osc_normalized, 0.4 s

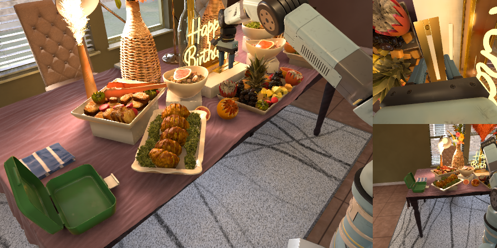R 827 -544 122, 0 0 -100, 96 -27 0, 45. Camera 426 677 644, 38 -73 -57, -90 -44 -3

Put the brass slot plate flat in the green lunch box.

[-0.012, 0.003, 0.231, 0.000, 0.000, 0.000, 0.24]
